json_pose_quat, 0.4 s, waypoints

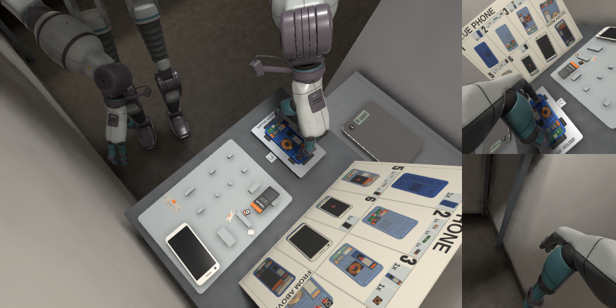R 338 -122 573, 1 1 -100, 82 -57 0, 119, tips 21 -14 152, 30 130 154, 6 130 155. L 627 304 894, -13 -2 -99, -97 -19 13, 53, tips 22 -8 153, 22 -109 154, 9 -54 92. Base. Camera 832 25 1482, -33 19 -93, 38 92 5
{"right": {"position": [0.338, -0.122, 0.573], "rotation": [0.002, -0.886, -0.465, -0.004], "gripper": 0.119, "thumb": [0.021, -0.014, 0.152], "index": [0.030, 0.130, 0.154], "middle": [0.006, 0.130, 0.155]}, "left": {"position": [0.627, 0.304, 0.894], "rotation": [0.049, 0.770, -0.635, -0.042], "gripper": 0.053, "thumb": [0.022, -0.008, 0.153], "index": [0.022, -0.109, 0.154], "middle": [0.009, -0.054, 0.092]}, "base": [0.000, 0.000, 0.000]}

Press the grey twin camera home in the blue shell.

{"left": {"position": [0.627, 0.304, 0.897], "thumb": [0.022, -0.008, 0.154], "index": [0.021, -0.108, 0.154]}}
